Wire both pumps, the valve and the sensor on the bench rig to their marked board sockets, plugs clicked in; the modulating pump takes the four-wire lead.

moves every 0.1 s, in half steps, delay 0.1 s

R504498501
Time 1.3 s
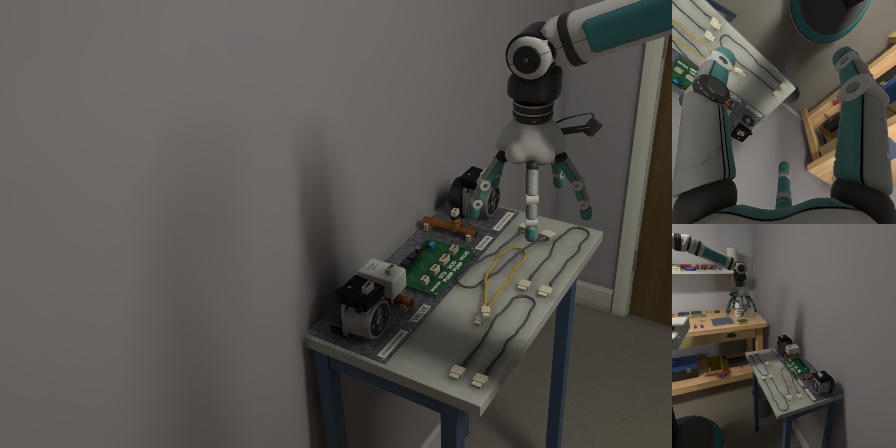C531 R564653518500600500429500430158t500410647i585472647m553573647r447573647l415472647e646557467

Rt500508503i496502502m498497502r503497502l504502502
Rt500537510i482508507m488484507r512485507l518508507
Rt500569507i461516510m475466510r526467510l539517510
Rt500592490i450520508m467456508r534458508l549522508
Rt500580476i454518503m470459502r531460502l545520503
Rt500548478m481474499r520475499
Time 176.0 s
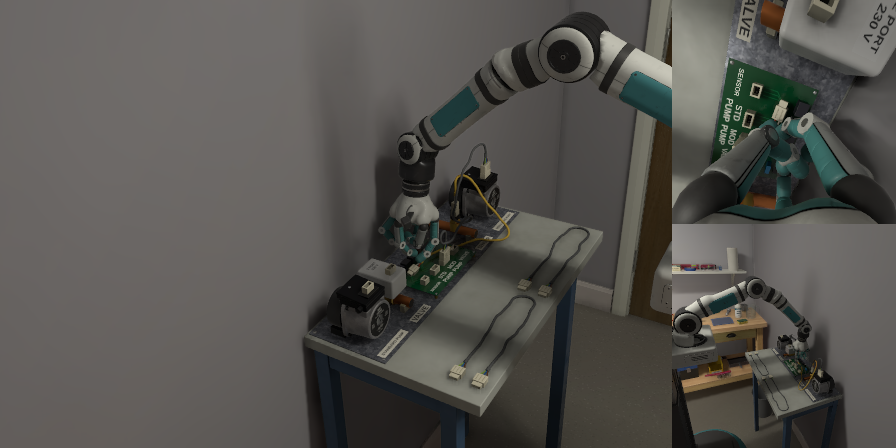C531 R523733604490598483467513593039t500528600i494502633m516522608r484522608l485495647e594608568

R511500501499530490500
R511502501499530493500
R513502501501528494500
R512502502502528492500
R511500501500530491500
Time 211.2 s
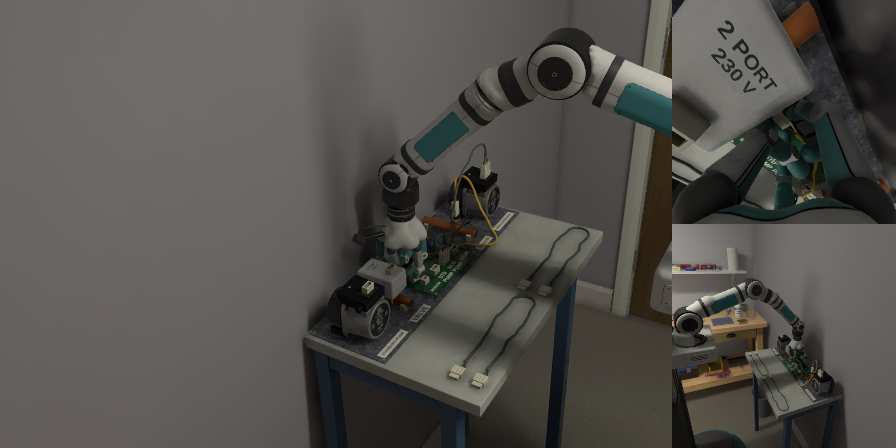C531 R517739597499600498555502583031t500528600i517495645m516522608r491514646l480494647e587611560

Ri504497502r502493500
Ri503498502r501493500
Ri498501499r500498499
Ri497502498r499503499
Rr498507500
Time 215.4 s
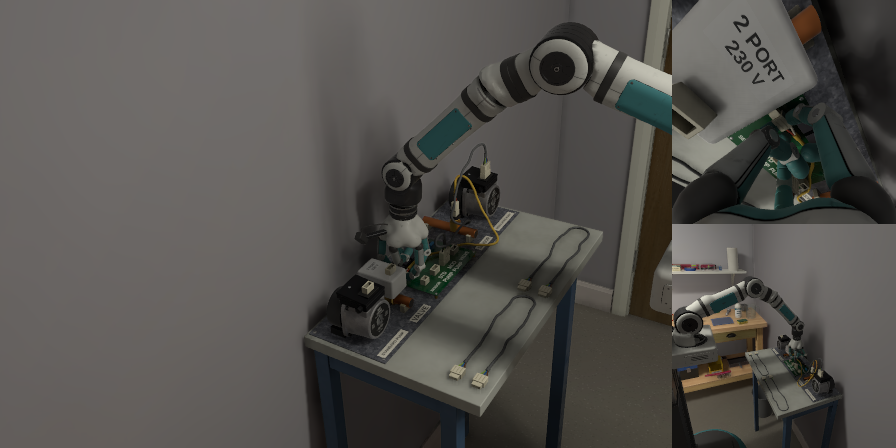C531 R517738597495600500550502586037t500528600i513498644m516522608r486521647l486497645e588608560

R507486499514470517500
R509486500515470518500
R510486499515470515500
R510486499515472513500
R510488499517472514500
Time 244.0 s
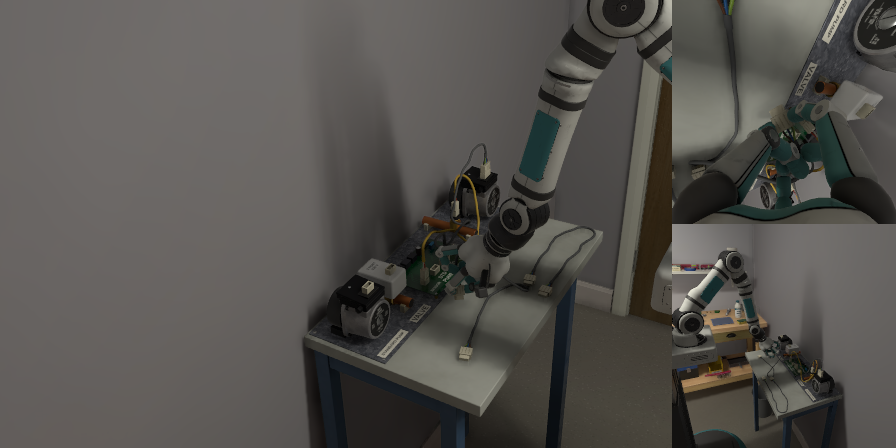C531 R544729569457584532470453583039t500528600i517497644m516522608r484522608l484496644e601579539

R498492556527474501500
R500492557529474502500
R501492556530474501500
R499494555528474500500
R495496554528474500500
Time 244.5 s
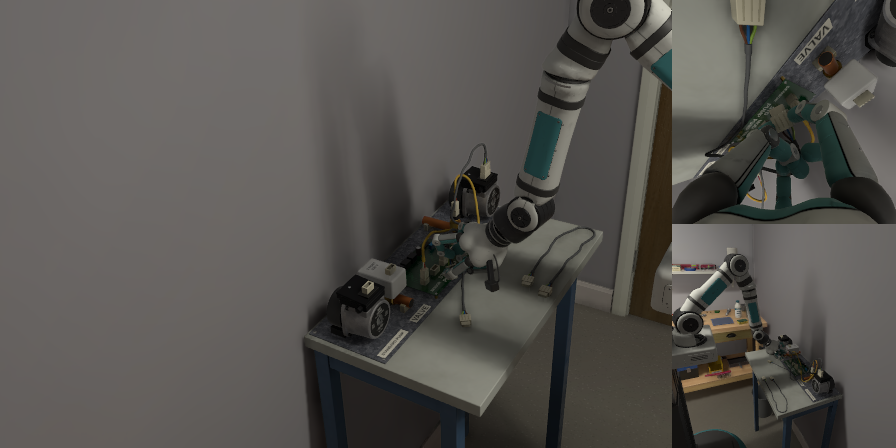C531 R542727585447574541452434558039t500528600i517497644m516522608r484522608l484495644e601582547

R494500556527474497500
R486506554524478498500
R482512549522482498500
R479516537513488501500
R482516524
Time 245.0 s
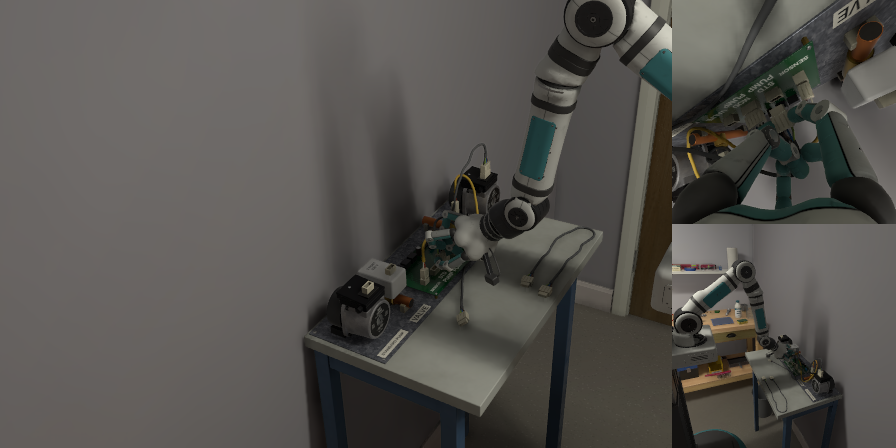C531 R538729599439566544441425531039t500528600i517497644m516522608r484522608l484495644e600589557

R489510512
hold
R502500501
hold
hold
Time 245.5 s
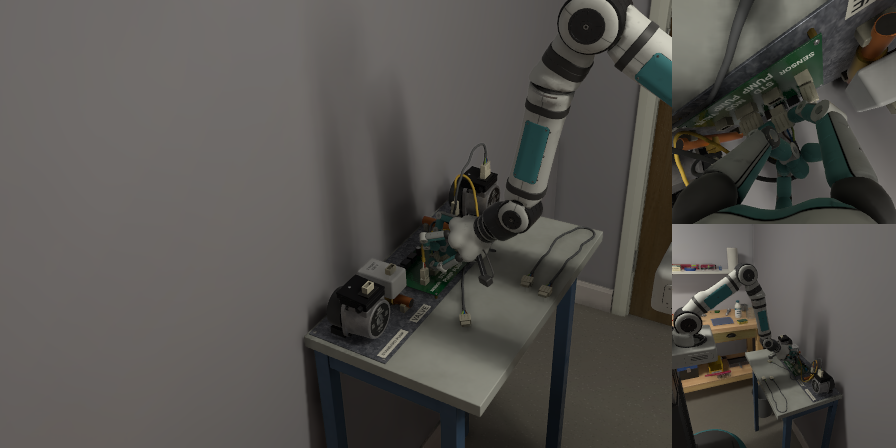C531 R535731601439565544441425530039t500528600i517497644m516522608r484522608l484495644e598592559

hold
hold
hold
hold
R502502501505500496500
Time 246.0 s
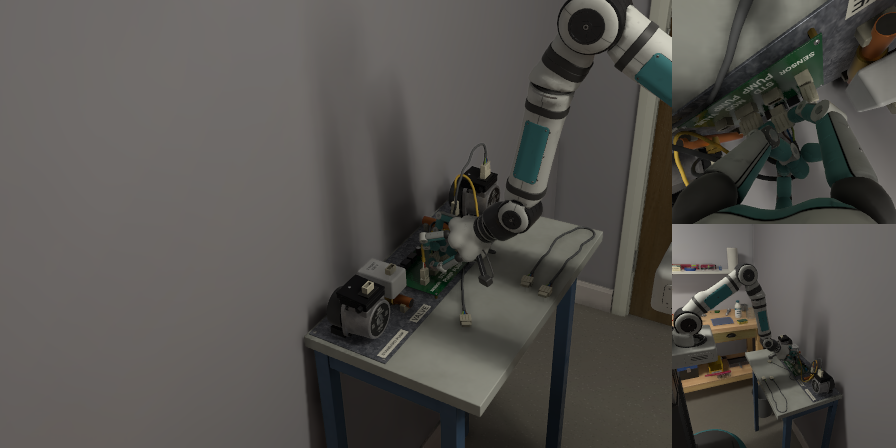C531 R535731601439565544441425530039t500528600i517497644m516522608r484522608l484495644e598592559

R500506500509498491500
R500506500510496494500
R500506500507498495500
R502508501
R502508501
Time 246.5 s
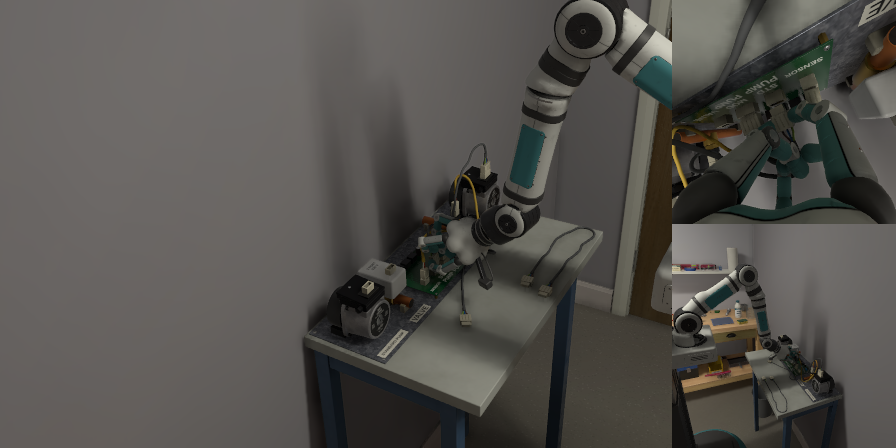C531 R535732602441565548438426524039t500528600i517497644m515523608r484522608l484495644e596594558

R499508502
R497508501
R495506502
R495506502
R496508500501498503500
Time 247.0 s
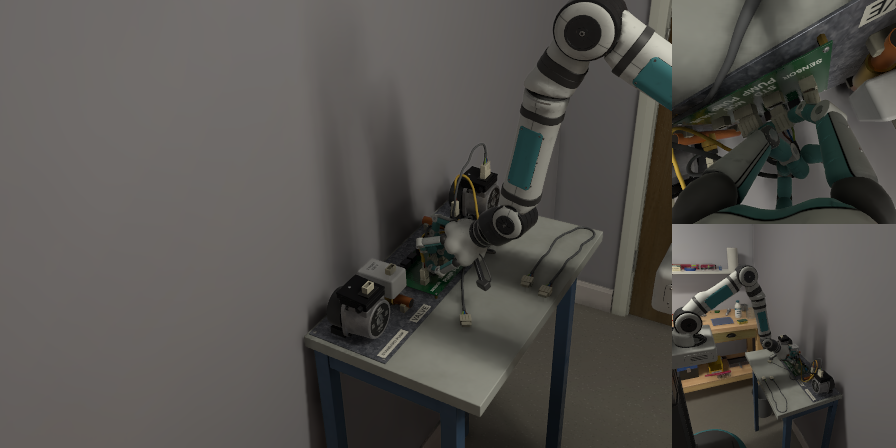C531 R534733602441565548438426524039t500528600i517497644m515523608r484523608l484496643e595594558

R499510502502498505500
R503512502503500511500
R509514500505500516500
R512516500503500520500i487500493l513500493
R512516500501500519500l512498494
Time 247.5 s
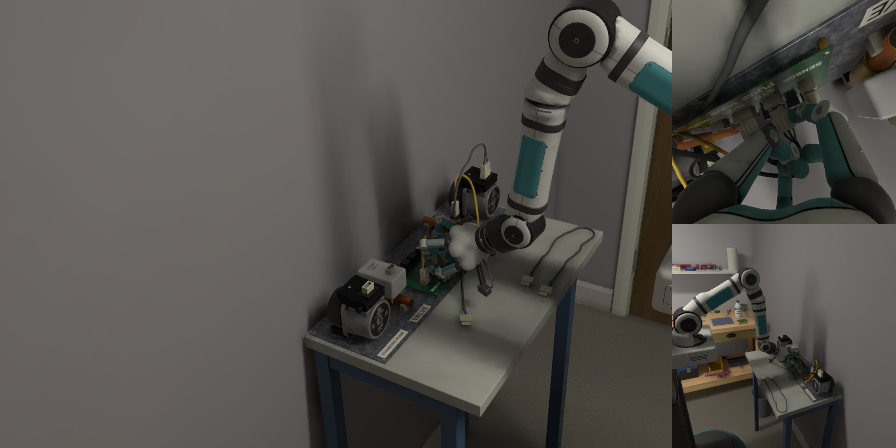C531 R535734601435557550445419521040t500528600i517498644m516523608r485524608l484499643e594598559

R509514500500498512500i488500494l512495495
Rl511493496
hold
R503510504i488501494l510492497
hold
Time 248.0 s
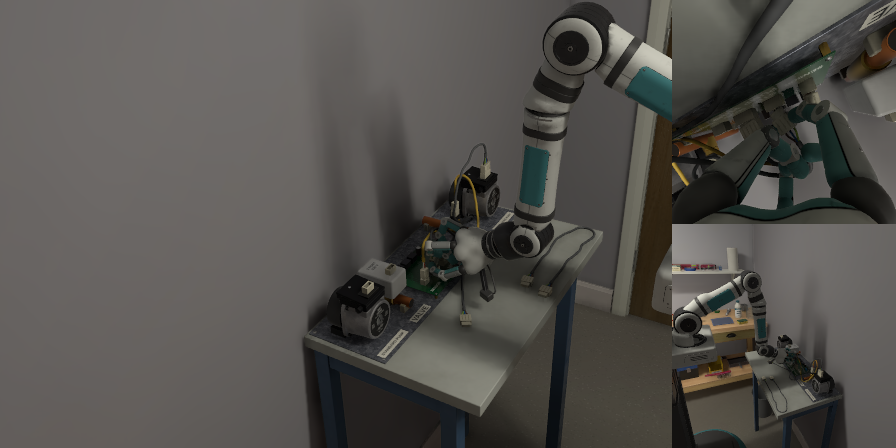C531 R536734601431551551451415518040t500528600i517498644m516522608r485525608l484501642e593602561

R502500501500500500500l509491498
Rl508491498
Ri486502492
R503504502
hold
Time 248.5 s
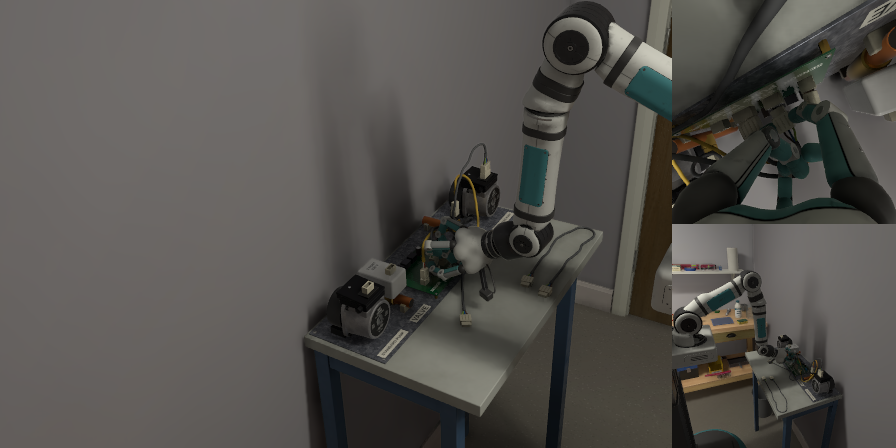C531 R535733601431551552450415517040t500528600i518498644m516522608r484524608l484498643e593601561

hold
Ri486500493
hold
R502502501502500497500l508495497
R503496499506502490500
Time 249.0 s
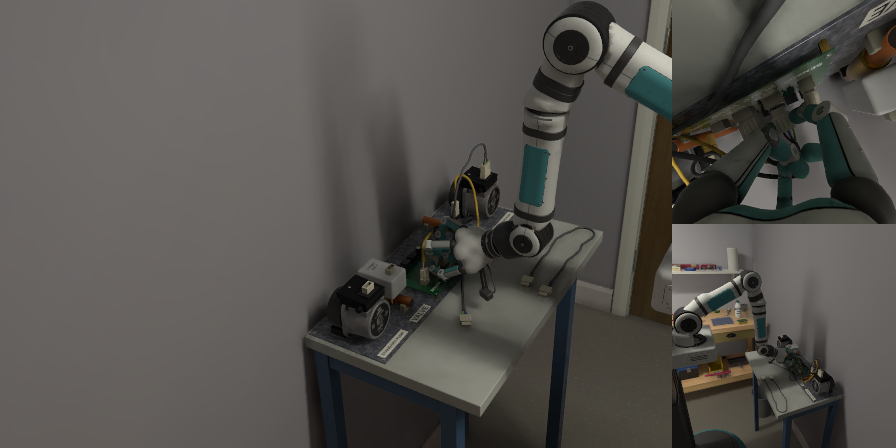C531 R535733601431551552450415517040t500528600i518499644m516522608r484524608l484497643e593601561

R501496498510502487500
R501500498510500487500
R503502499505500491500
hold
hold
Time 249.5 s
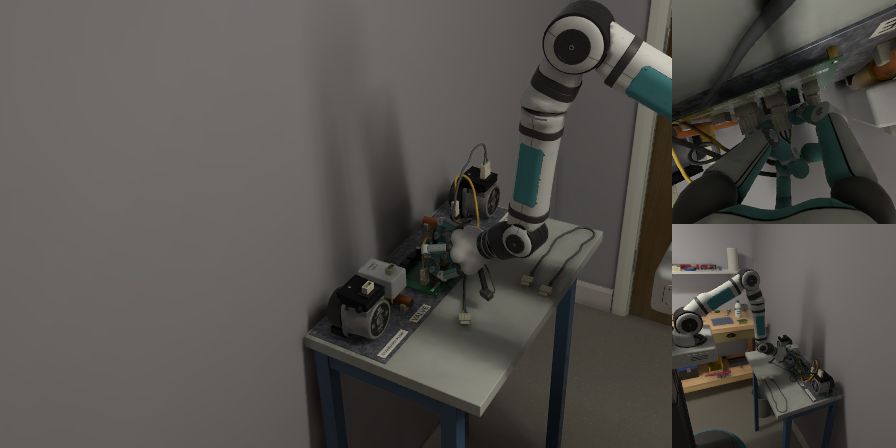C531 R535733601437554556442419512039t500528600i516500643m516522608r483522608l483492644e592599557

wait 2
R502502501
R502504501
R503506502500500500500
R503506502
R504506500
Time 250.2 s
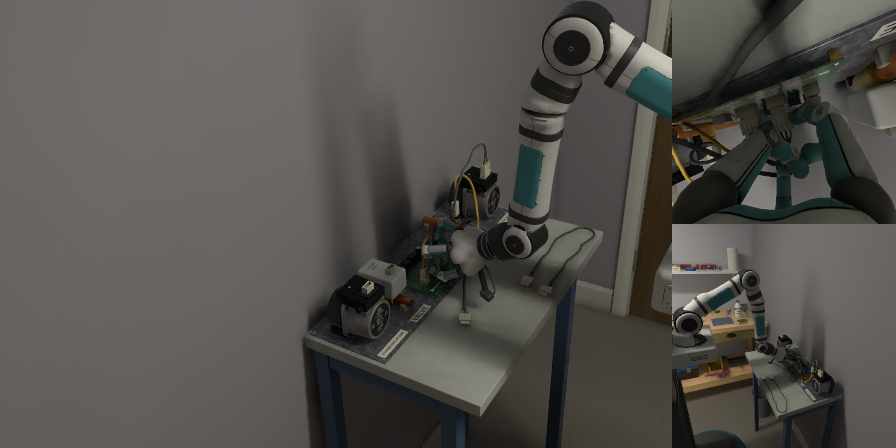C531 R536734601437554556442420512039t500528600i516500643m516522608r484522608l483494644e591600557

R507506499
R507504499
R508504498
R507500499
R505498498
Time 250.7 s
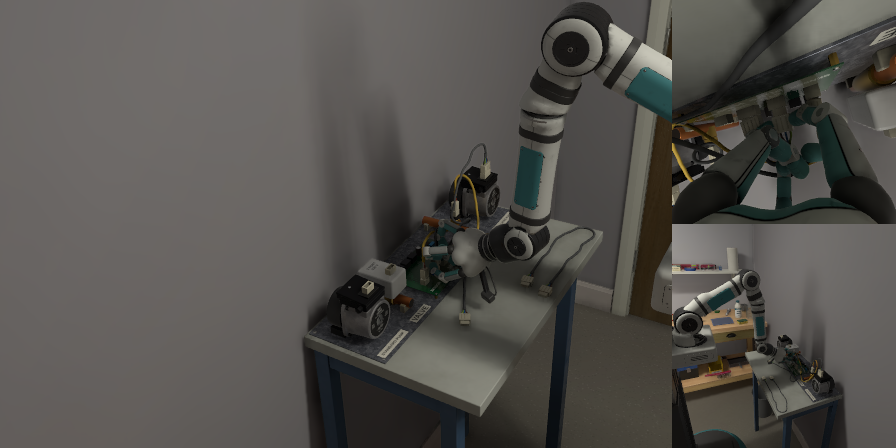C531 R536734600437554556442419512040t500528600i516501643m516522608r484523608l482494644e591600557

R504496500
R502494501
R500494504l510500495
R500496504l510502495
R500498504i489500494
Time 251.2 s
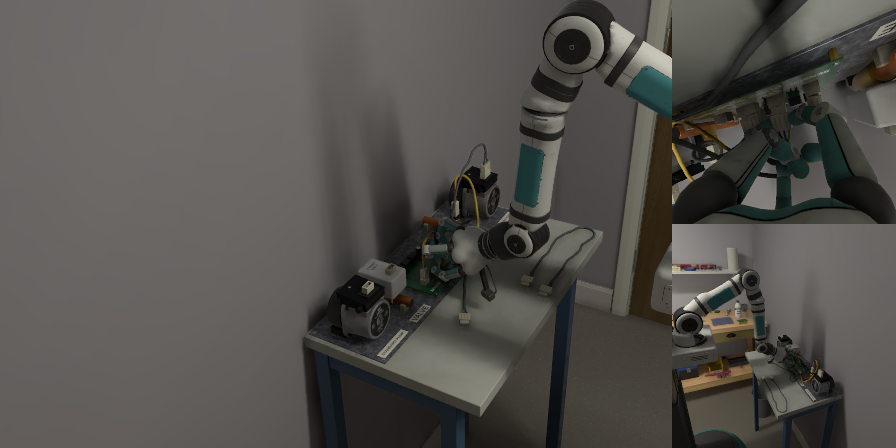C531 R536733600437554556442420512039t500528600i516500643m516522608r483522608l482491645e592599557

hold
hold
hold
hold
R502494501500498504500
R501490498497498510500
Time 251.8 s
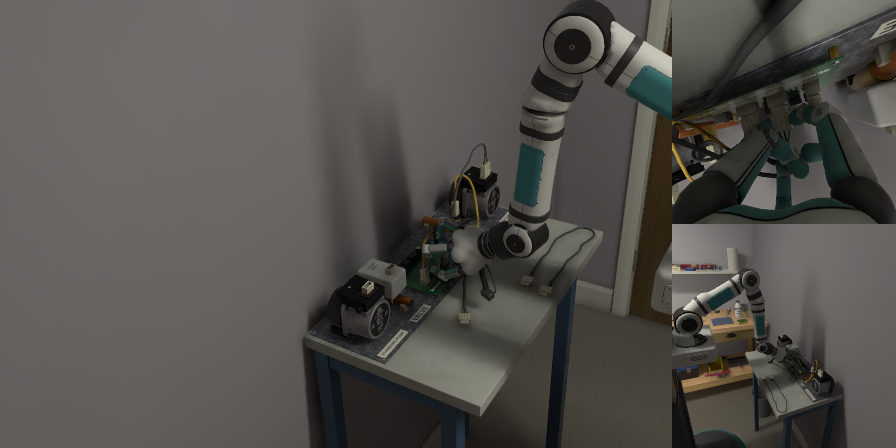C531 R536733601437554556442419512039t500528600i516500643m516522608r483522608l483492644e592599557

R498492499495496513500
R495494502497496514500
R496500503498496512500
R500504500498498508500
R503506499
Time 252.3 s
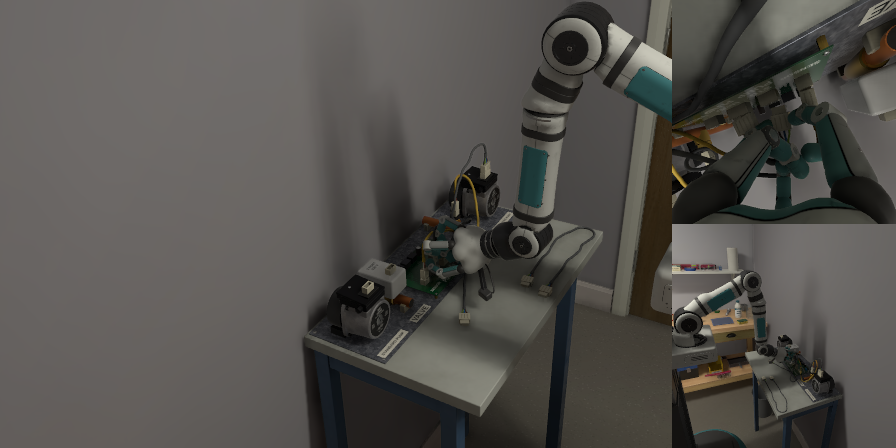C531 R534732601430548552451414513039t500528600i516500643m516522608r484522608l482492645e592601560

R503508499
hold
hold
R501504503
hold
